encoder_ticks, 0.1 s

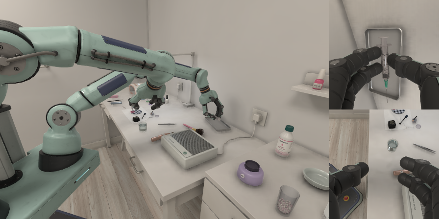R joints -48 52 -2 68 10 85 -27, 389 358 1002, -45 54 -71, 77 64 0, 51, tips 0 -38 176, 15 36 178, -15 36 178. L joints 34 44 -5 50 -16 59 -27, 712 719 835, 43 10 -90, -77 -47 -42, 7, tips 0 16 176, 15 -13 178, -15 -13 178. Torso joints 356. Camera 673 -307 1273, -26 89 -38, 96 28 0
1502,2638,2027,2822,2158,3010,1741,51,0,-38,176,15,36,178,-15,36,178,2438,2553,1989,2611,1865,2718,1736,7,0,16,176,15,-13,178,-15,-13,178,356

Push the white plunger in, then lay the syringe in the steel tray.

1502,2640,2027,2820,2157,3013,1741,50,0,-37,176,15,36,178,-15,36,178,2429,2621,1972,2499,1839,2769,1722,0,0,-7,165,15,6,170,-15,5,170,356
